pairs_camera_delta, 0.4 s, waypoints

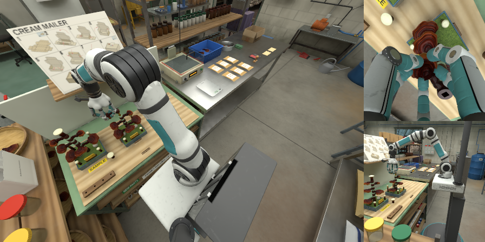R -441 -35 716, -8 64 77, 77 -45 46, 25, tips 0 -16 143, 22 -10 147, 14 16 146, -15 18 146, -23 -10 147. Base. Camera 856, 0 -58 -81

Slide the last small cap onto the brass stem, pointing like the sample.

position x=-1 y=+14 z=+20 rotation rx=+0.6 ry=+0.3 rz=+0.4 grip=-15 thumb thumb_x=+0 thumb_y=+0 thumb_z=+0 index index_x=-13 index_y=+8 index_z=-7 middle middle_x=-8 middle_y=-8 middle_z=-5 ring ring_x=+8 ring_y=-8 ring_z=-5 little little_x=+13 little_y=+7 little_z=-6 | base forward=+0 left=+0 turn_left=+0.0
